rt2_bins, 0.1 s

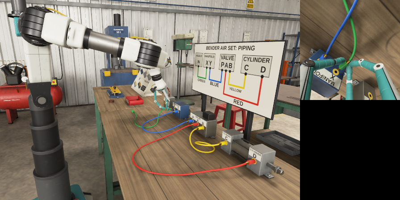R 672 -119 47, 32 -3 -95, 8 100 -1, 6, tips 0 -20 198, 1 1 199, -6 2 200. Camera -57 -1014 419, 54 80 -27, 83 -56 0

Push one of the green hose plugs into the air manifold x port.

0 131 127 128 127 126 130 229 128 128 128 128 128 128 128 128 128
